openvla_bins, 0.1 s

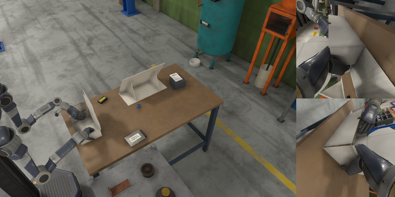R -424 297 1683, 49 45 75, -47 -59 66, 4, tips 15 32 124, 21 50 124, 4 51 125, -12 52 121, -28 51 109. L -536 155 1824, 67 27 69, -49 -54 68, 2, tips 17 -39 123, 24 -56 126, 4 -55 124, -13 -54 121, -27 -54 109. Base. Camera 2186, -4 -72 -69

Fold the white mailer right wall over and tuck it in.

128 128 128 128 128 128 0 128 128 128 128 128 128 128 128 128 128 128 128 128 128 128 125 118 120 122 123 133 21 128 130 128 128 127 128 128 127 128 128 127 128 128 128 128 128 128 128
